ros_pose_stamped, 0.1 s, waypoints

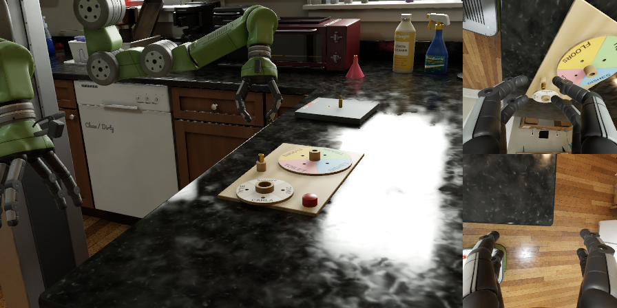R 431 -444 117, 31 -22 -93, 5 -97 24, 126, tips 18 -74 147, 18 74 147, -18 74 147, -18 -74 147. L 577 161 119, 14 -45 -88, 95 30 0, 39, tips 18 27 147, 18 -28 147, -18 -28 147, -18 28 147. Base. Camera 1070 -978 483, -42 84 -35, 90 43 -5
right_pose: {position: {x: 0.4308, y: -0.4444, z: 0.1166}, orientation: {x: 0.981, y: 0.045, z: 0.150, w: 0.117}}
right_gripper: {position: 0.1261}
right_thumb: {thumb_x: 0.0184, thumb_y: -0.0738, thumb_z: 0.1467}
right_index: {index_x: 0.0184, index_y: 0.0737, index_z: 0.1467}
right_middle: {middle_x: -0.0184, middle_y: 0.0737, middle_z: 0.1467}
right_ring: {ring_x: -0.0184, ring_y: -0.0737, ring_z: 0.1467}
left_pose: {position: {x: 0.5767, y: 0.1606, z: 0.1192}, orientation: {x: 0.575, y: 0.781, z: -0.143, w: 0.195}}
left_gripper: {position: 0.0391}
left_thumb: {thumb_x: 0.0184, thumb_y: 0.0274, thumb_z: 0.1469}
left_index: {index_x: 0.0184, index_y: -0.0278, index_z: 0.1468}
left_middle: {middle_x: -0.0184, middle_y: -0.0278, middle_z: 0.1468}
left_ring: {ring_x: -0.0184, ring_y: 0.0277, ring_z: 0.1468}
base: {forward: 0.0000, left: 0.0000, turn_left: 0.000}

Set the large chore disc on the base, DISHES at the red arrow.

right_pose: {position: {x: 0.4309, y: -0.4446, z: 0.1160}, orientation: {x: 0.981, y: 0.045, z: 0.146, w: 0.116}}
right_index: {index_x: 0.0184, index_y: 0.0736, index_z: 0.1467}
right_middle: {middle_x: -0.0184, middle_y: 0.0736, middle_z: 0.1467}
left_pose: {position: {x: 0.5772, y: 0.1607, z: 0.1187}, orientation: {x: 0.572, y: 0.784, z: -0.146, w: 0.194}}
left_gripper: {position: 0.0392}
left_thumb: {thumb_x: 0.0184, thumb_y: 0.0275, thumb_z: 0.1460}
left_index: {index_x: 0.0184, index_y: -0.0279, index_z: 0.1462}
left_middle: {middle_x: -0.0184, middle_y: -0.0279, middle_z: 0.1462}
left_ring: {ring_x: -0.0184, ring_y: 0.0279, ring_z: 0.1462}
base: {forward: 0.1067, left: -0.0010, turn_left: 0.002}
